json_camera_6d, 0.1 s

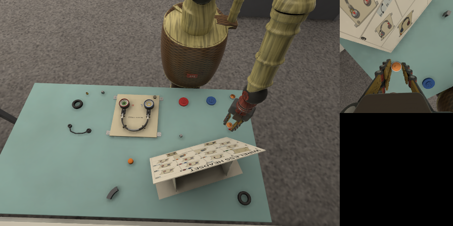R 302 56 879, -2 46 89, -84 -49 24, 32. Base. Camera 887, 2 -47 -88
{"arm": {"position": [0.302, 0.056, 0.879], "rotation": [-0.548, 0.736, -0.396, -0.836, -0.492, 0.244], "gripper": 0.032}, "base": [0.000, 0.000, 0.000]}

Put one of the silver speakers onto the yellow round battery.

{"arm": {"position": [0.249, 0.039, 0.887], "rotation": [-0.475, 0.774, -0.418, -0.879, -0.432, 0.201], "gripper": 0.022}, "base": [0.000, 0.000, 0.000]}
